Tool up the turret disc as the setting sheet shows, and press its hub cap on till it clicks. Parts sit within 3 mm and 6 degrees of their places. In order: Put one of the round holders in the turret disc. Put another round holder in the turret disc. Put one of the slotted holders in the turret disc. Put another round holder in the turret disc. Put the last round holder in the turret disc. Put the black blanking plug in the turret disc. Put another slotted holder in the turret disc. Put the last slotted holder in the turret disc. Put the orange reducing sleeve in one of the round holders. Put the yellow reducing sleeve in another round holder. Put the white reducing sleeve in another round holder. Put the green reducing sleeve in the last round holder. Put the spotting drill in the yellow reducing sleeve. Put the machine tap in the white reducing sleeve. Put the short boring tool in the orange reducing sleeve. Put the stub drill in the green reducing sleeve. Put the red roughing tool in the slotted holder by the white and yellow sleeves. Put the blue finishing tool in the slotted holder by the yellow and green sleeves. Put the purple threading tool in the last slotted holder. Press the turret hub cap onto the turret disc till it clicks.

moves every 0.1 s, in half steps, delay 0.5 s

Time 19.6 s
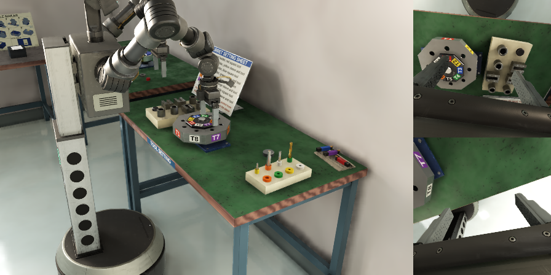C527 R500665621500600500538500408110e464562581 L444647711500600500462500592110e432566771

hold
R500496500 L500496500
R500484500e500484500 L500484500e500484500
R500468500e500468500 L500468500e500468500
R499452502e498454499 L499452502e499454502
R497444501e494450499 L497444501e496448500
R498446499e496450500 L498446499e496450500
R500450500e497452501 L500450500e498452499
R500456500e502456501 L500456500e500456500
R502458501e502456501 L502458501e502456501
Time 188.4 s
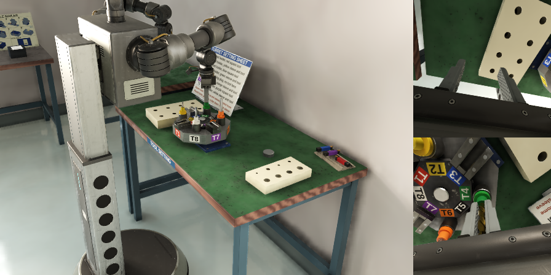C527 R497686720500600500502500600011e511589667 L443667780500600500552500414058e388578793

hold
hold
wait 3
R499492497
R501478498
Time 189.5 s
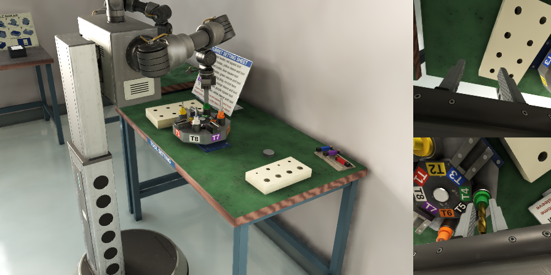C527 R497686720500600500502500600025e511589667 L443667780500600500552500414058e388578793

R518436453e529442459
R534458414e560458430
R545478384e583474403
R550492366e585484391
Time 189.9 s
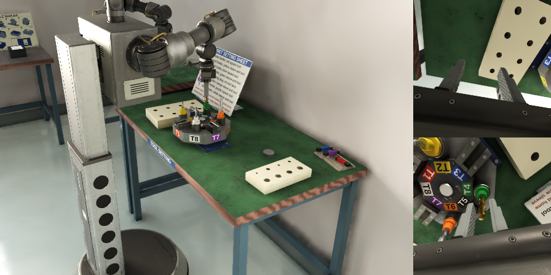C527 R497675720500600500502500600025e512583665 L443667780500600500552500414058e388578793

R550502362e578490387
R550506362e569494382
R549508365
R550508362
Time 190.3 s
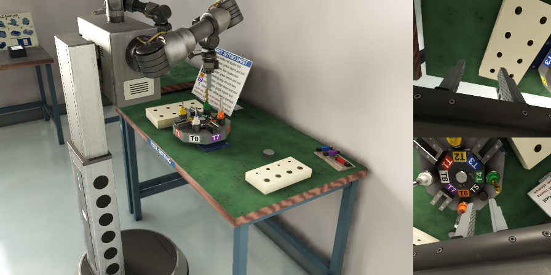C527 R501664708501600500502500600025e518572656 L443667780500600500552500414058e387578793

R549508363
R552508362e533502364
R551508364e522500360
R549506363
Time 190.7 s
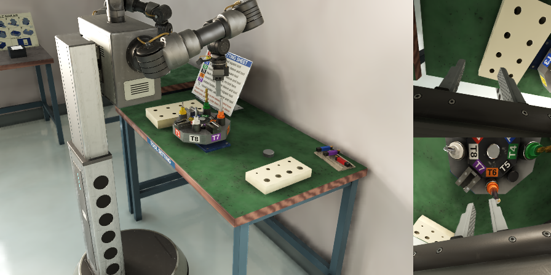C527 R512664682501600501502499600025e534569634 L443667780500600500552500414058e388578793

R548506367
R546506370
R544506383
R536504401
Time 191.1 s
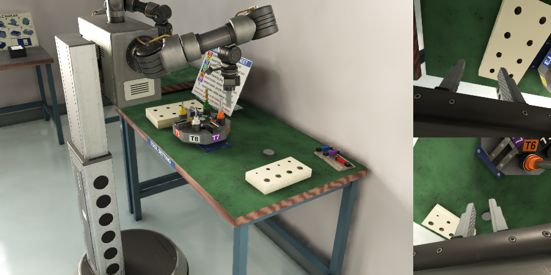C527 R522665655500600501502499600025e544570607 L443667780500600500552500414058e387578793

R527502428e479510424
R518502453
R510500476
R503500490
